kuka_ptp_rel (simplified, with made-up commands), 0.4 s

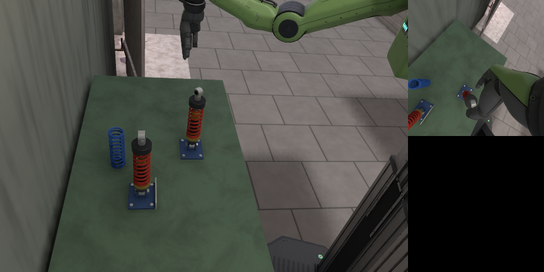R joints 52 5 56 -107 68, 641 -188 385, -18 53 -83, 25 -79 -56, 37, tips 15 11 124, 15 82 126, 6 44 74, -10 40 66. Torso joints 926. Base. Camera 436 772 916, 8 -75 -66, -97 -21 11

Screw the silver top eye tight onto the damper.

PTP_REL {A1 0.36, A2 -0.05, A3 -0.54, A4 0.16, A5 0.02}
GRIP(36.6)
